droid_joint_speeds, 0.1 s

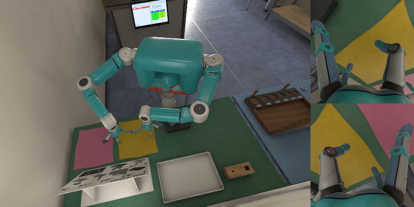R joints 63 54 -67 97 78 -83 -156, 474 -257 67, 1 0 -100, -86 -51 0, 76, tips 0 -45 123, 93 0 111, 0 44 123, -93 0 111. L joints 80 9 -79 82 78 -84 -62, 382 -63 68, -1 0 -100, 87 50 -1, 76, tips 0 45 123, 93 0 111, 0 -45 123, -97 0 108. Torso joints 458. Base. Camera 784 141 980, -55 -19 -81, -24 97 -7

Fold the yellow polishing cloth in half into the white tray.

[-0.08, -0.03, -0.04, -0.05, -0.08, 0.09, -0.02, 0.40, 0.000, 0.000, 0.000, 0.000, 0.000, 0.000, 0.000, 0.000, 0.000, 0.000, 0.000, 0.000, -0.07, -0.04, -0.06, -0.09, -0.07, 0.07, -0.05, 0.39, 0.000, 0.000, 0.000, 0.000, 0.000, 0.000, 0.000, 0.000, 0.000, 0.000, 0.000, 0.000, 0.000, 0.000, 0.000, 0.00]
